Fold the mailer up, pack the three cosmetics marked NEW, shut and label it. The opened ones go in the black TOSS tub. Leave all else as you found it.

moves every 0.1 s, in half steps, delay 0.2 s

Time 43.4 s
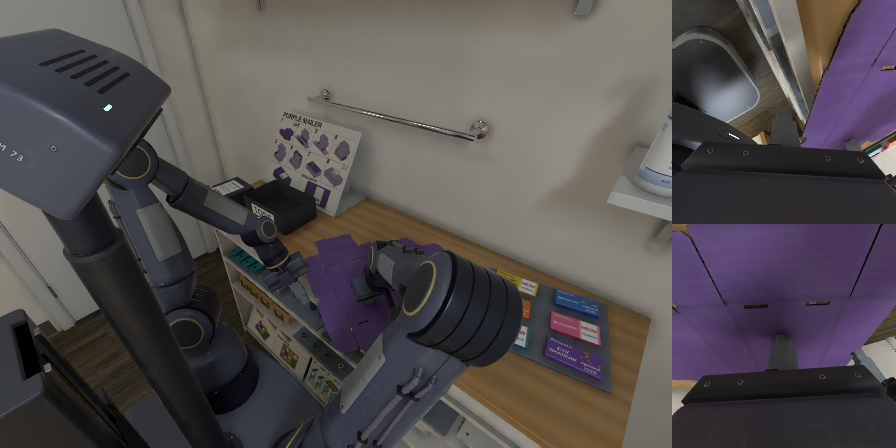C535 R512665392487592537407502464000e525569305 L471673399544588483587462531000e399563385

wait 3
L514490508500502500500
L526480518
L523470517
L514462508
L513458507
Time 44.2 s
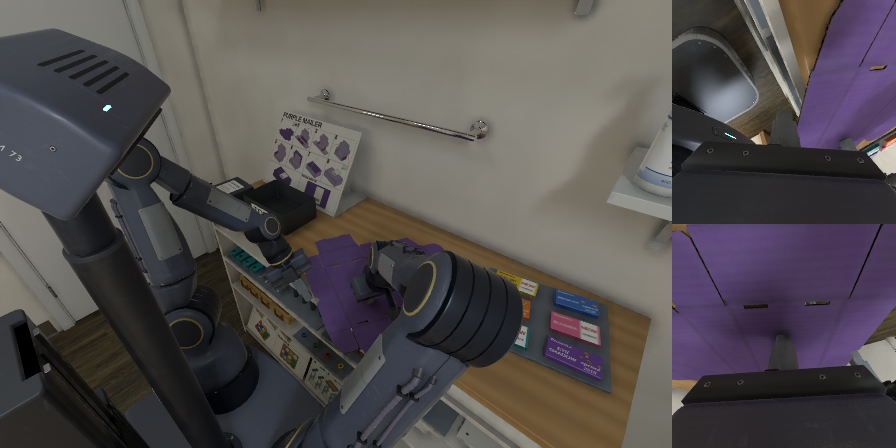C535 R512665392487592537407502464000e525569305 L473671401544588482588462530000e400563385

L517456506
L523458508
L528460509
L534464511
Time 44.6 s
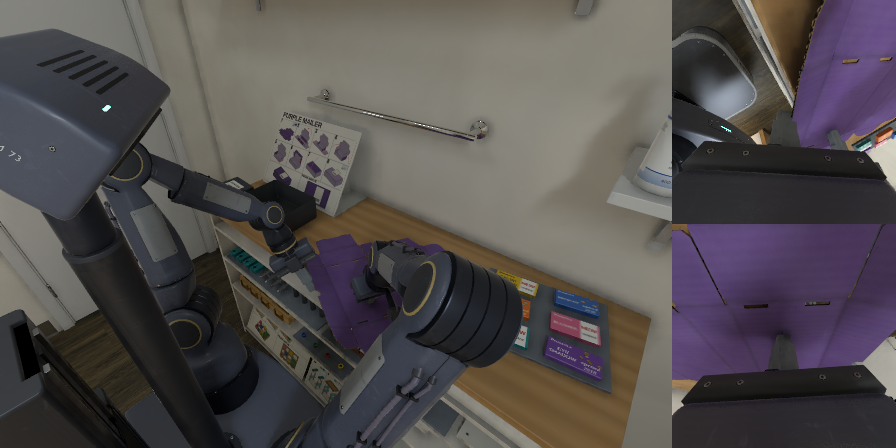C535 R512665392488592537407502464000e525569305 L476662403543588482588463530000e396563384

L539468513
L542476513
L542482513
L542490513
